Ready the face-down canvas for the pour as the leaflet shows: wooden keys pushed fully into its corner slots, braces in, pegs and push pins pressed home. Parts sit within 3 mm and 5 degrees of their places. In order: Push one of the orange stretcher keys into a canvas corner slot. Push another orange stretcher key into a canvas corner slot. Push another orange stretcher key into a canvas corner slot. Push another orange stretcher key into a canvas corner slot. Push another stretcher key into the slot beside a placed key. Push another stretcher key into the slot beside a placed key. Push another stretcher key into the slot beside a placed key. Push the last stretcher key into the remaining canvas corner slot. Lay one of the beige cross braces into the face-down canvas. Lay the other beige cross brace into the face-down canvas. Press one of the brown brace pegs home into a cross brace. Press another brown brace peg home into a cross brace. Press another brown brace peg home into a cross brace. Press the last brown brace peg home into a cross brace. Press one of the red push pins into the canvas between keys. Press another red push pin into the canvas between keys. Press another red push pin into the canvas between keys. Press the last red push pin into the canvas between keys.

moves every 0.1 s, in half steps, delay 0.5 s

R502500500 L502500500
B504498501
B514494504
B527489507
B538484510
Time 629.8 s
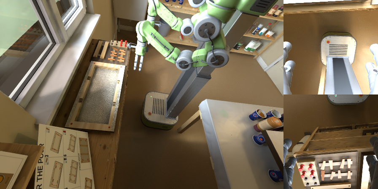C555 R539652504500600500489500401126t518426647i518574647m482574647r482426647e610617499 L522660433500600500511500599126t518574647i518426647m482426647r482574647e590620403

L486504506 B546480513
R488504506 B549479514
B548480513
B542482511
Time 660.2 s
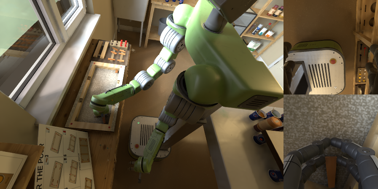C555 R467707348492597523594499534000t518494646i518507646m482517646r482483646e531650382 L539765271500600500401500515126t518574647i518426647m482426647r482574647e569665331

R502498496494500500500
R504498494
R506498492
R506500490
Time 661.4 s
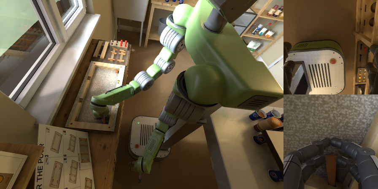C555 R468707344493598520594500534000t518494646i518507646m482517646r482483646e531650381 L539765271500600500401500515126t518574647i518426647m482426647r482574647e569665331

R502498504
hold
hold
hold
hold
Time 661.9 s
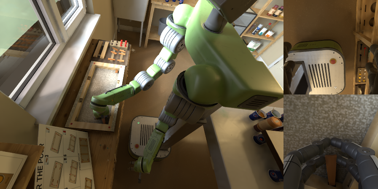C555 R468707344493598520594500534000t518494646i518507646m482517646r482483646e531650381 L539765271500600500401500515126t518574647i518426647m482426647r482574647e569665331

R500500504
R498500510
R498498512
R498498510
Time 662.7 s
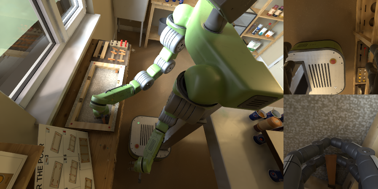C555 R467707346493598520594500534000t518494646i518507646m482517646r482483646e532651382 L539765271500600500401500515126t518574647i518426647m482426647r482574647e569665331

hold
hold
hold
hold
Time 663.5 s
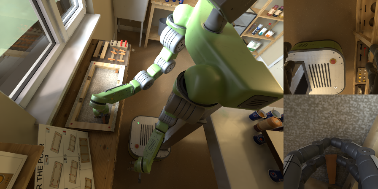C555 R467707347493598520594500534000t518494646i518507646m482516646r482484646e532651382 L539765271500600500401500515126t518574647i518426647m482426647r482574647e569665331

R500500500494500496500
R500500500488498494500
R500500500486498494500
R500500498488498496500
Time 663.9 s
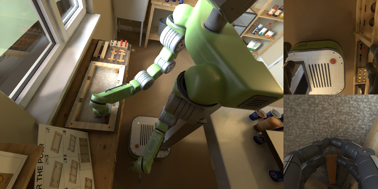C555 R467707347493598520594500534000t518494646i518507646m482516646r482484646e532651382 L539765271500600500401500515126t518574647i518426647m482426647r482574647e569665331

R502500496492500498500
R506500494
R506500490500500500500
R504498490
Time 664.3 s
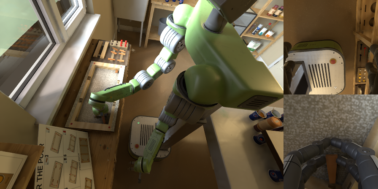C555 R467707346496599513594499535000t518494646i518507646m482516646r482484646e531651384 L539765271500600500401500515126t518574647i518426647m482426647r482574647e569665331

R504498494
hold
hold
hold
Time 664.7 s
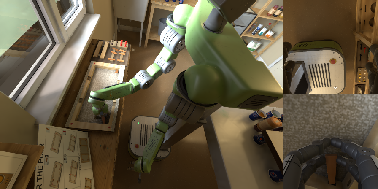C555 R467707344497600509594499535000t518494646i518507646m482517646r482484646e531651384 L539765271500600500401500515126t518574647i518426647m482426647r482574647e569665331

hold
R498498506
R496498510
R498500512
R498500512
hold
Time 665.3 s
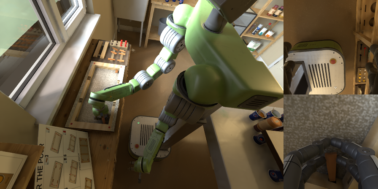C555 R467707343497599510594499535000t518494646i518507646m482517646r482484646e531651383 L539765271500600500401500515126t518574647i518426647m482426647r482574647e569665331

hold
hold
hold
hold
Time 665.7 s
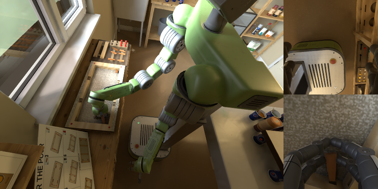C555 R467707345497600510593499535000t518494646i518507646m482517646r482484646e531652384 L539765271500600500401500515126t518574647i518426647m482426647r482574647e569665331

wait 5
R502500500498498498500
R502500498494496498500
R500500498494496498500
R502500498494496498500
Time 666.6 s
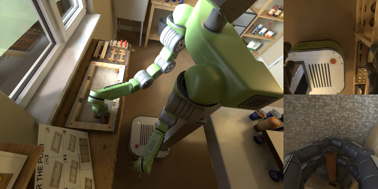C555 R466707346497599510593499535000t518494646i518507646m482517646r482484646e531652384 L539765271500600500401500515126t518574647i518426647m482426647r482574647e569665331

R504500494
R506500492
R506498490
R506498490
hold
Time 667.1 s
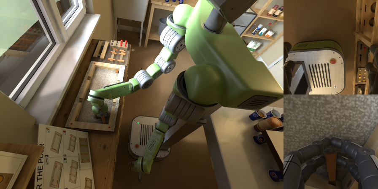C555 R466707345499600505592499538000t518494646i518507646m482517646r482484646e531652385 L539765271500600500401500515126t518574647i518426647m482426647r482574647e569665331

hold
hold
hold
R504498494
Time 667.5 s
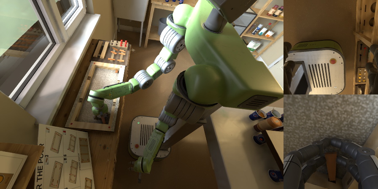C555 R467708343499600505592499539000t518494646i518507646m482517646r482484646e531652384 L539765271500600500401500515126t518574647i518426647m482426647r482574647e569665331

R504498488
hold
R500500498
Rt500498500i500501499m500498499r500502499
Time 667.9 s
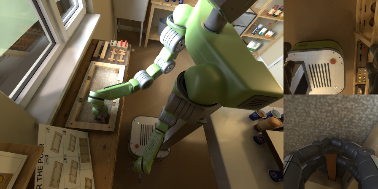C555 R467708342499600505592499539000t518494646i518507646m482517646r482484646e531652384 L539765271500600500401500515126t518574647i518426647m482426647r482574647e569665331

Rt500491500i500508500m500501500r500498500
Rt500487500i500513500m500503500r500496500
Rt500489500i500512501m500503500r500496500
Rm500503500
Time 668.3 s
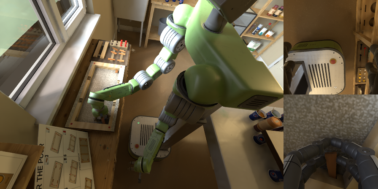C555 R467708341499600505592499539000t518494646i518507646m482517646r482484646e530652383 L539765271500600500401500515126t518574647i518426647m482426647r482574647e569665331

hold
hold
R502498504
R495498522500500502500
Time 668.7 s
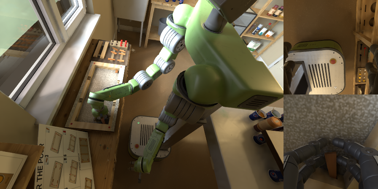C555 R467708341499600505592499539016t518484646i518516646m482518646r482481646e530652383 L539765271500600500401500515126t518574647i518426647m482426647r482574647e569665331

R485496538502500502500
R477498531504500502500
R474502515
R476502499502500502500
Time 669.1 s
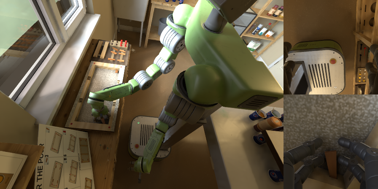C555 R467708341498600505592500539024t518480646i518520647m482521646r482479646e530652383 L539765271500600500401500515126t518574647i518426647m482426647r482574647e569665331

R482504491502500502500
R496500488
R514498490
R520496493
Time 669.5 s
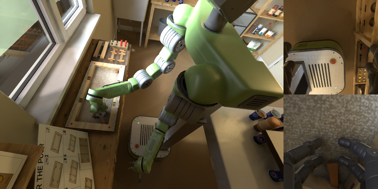C555 R462708347498600507592500538024t518480646i518520647m482521646r482479646e528651384 L539765271500600500401500515126t518574647i518426647m482426647r482574647e569665331

R518496497
R516496498
R516498496
R516496492
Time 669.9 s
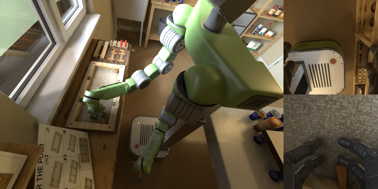C555 R461708344497600508592500538024t518480646i518520647m482521646r482479646e527651383 L539765271500600500401500515126t518574647i518426647m482426647r482574647e569665331

R516496490m500499500
R512496490
R510496490
R508498492
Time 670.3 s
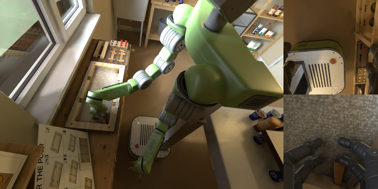C555 R465708343497600508592500538024t518480646i518520647m482521646r482479646e529651383 L539765271500600500401500515126t518574647i518426647m482426647r482574647e569665331

R506500494
hold
hold
R506498500
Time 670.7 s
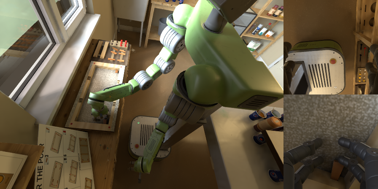C555 R467707340497600508592500538024t518480646i518520647m482520646r482479646e530651382 L539765271500600500401500515126t518574647i518426647m482426647r482574647e569665331

R508498500
R508498500
R508498500
Rm500501500
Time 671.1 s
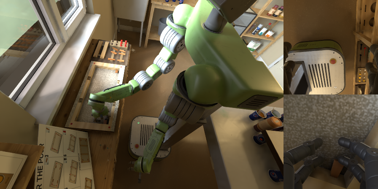C555 R467707340497600508592500539024t518480646i518520647m482521647r482479646e530651382 L539765271500600500401500515126t518574647i518426647m482426647r482574647e569665331

hold
Rm500503501
hold
Rm500504501
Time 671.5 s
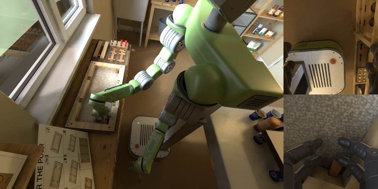C555 R468707340497600508592500539024t518480646i518520647m482519646r482479646e531652382 L539765271500600500401500515126t518574647i518426647m482426647r482574647e569665331

R504500500
R506500500
R508500500
Rm500504500
R506500500m500505500
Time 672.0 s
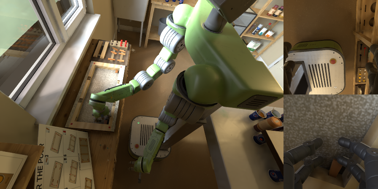C555 R469707340497600508592500539024t518480646i518520647m482519647r482479646e531652382 L539765271500600500401500515126t518574647i518426647m482426647r482574647e569665331

hold
Rm500505501
hold
R502496502t500498500i500501500m500506501r500499500
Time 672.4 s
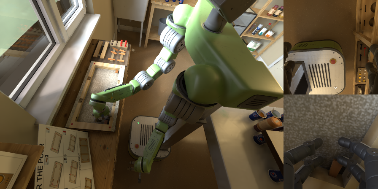C555 R469707340497600508592500538024t518480646i518520647m482519647r482479646e532652383 L539765271500600500401500515126t518574647i518426647m482426647r482574647e569665331

R500480514
R497460534500502500500
R494450564498504498500m500501500
R491450590496504498500m500497500
R489466606496506498500
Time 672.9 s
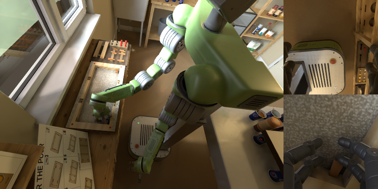C555 R469707340497600508592500538024t518480646i518520647m482521646r482479646e532652383 L539765271500600500401500515126t518574647i518426647m482426647r482574647e569665331

R489484612496506498500
R491494612496506498500
R493496612498506498500
R495496612498508498500
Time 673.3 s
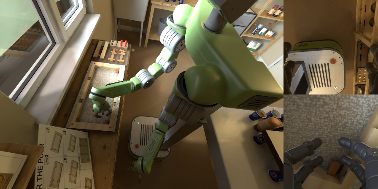C555 R468699350498600506593500537027t518478646i518521647m482525647r482479646e534649389 L539765271500600500401500515126t518574647i518426647m482426647r482574647e569665331

R499496612496508498500
R501496612496506498500
R501496612496506498500
R503498612498506498500
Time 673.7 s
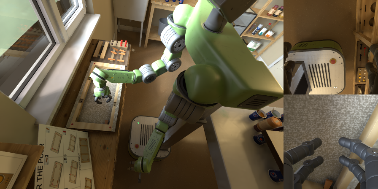C555 R466695374499600502595501532027t518478646i518521647m482522647r482478646e538650399 L539765271500600500401500515126t518574647i518426647m482426647r482574647e569665331

R505500610498506498500
R507500610496506498500
R509498610496506498500
R511500608498506498500e491482530 Le500502500
